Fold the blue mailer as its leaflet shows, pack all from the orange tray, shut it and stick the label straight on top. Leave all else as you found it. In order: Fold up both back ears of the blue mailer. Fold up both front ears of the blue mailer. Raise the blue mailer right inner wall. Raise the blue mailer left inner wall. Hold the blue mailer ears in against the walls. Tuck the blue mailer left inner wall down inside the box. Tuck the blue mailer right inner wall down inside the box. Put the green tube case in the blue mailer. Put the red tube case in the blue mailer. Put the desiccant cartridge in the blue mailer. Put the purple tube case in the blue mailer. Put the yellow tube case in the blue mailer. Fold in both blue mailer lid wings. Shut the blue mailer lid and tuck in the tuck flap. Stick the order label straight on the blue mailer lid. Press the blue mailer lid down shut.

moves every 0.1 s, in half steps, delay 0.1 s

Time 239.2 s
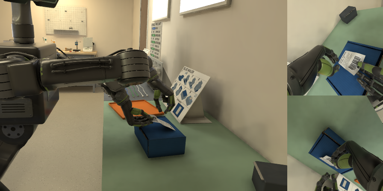C515 R508587475594526523476596488000t515541625i522552625m504551626r487547622l473549609e489522406 L523583485498600499404498528001t516458621i523442624m506442623r490459564l478460558e451559545

L505546476500498500500t499511503i501496502m501496502r500500502l500500501
R500496500 L500544490e495516495
R502496502 L499538496
R504498501 L500532500t500503501i500499500
R504498499 L500526498
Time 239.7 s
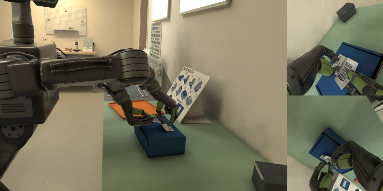C515 R509587476594526523476596488000t515541625i522552625m504551626r487547622l473549609e489522406 L525595481498600499404499527014t515468624i524438626m507438625r490460566l478460559e451563543

L498514498
L496512499m500499500
hold
L496510499m499498501
Lt501501500i501498500
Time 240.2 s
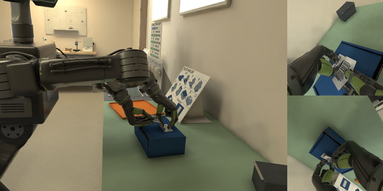C515 R509587475594526523476596488000t515541625i522552625m504551626r487547622l473549609e489522406 L525596481499600499404499527014t515468624i523439625m507439624r490460566l478460559e450564543

Lm500497501
R500498500t500511496i499494498m500495497
Rt500504499i500498499m500498499 Lt501502501m500497502
Rt500499500i500501500m500501500r500501500l500501500 Li500499501m500497502
Rt500497500i500503500m500503500r500504500l500504500
